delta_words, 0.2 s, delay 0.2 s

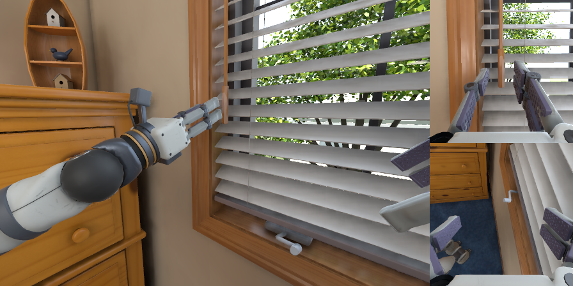R 206 90 199, -38 73 57, 75 -12 65, 120. L -24 -2 404, 59 -37 72, 77 0 -63, 40. Camera 1220, 0 17 99, 100 0 0

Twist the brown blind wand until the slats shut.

R right 0 L right 13 up 6 away 24 tipaway 1 cw 5 tipright 1 close 3
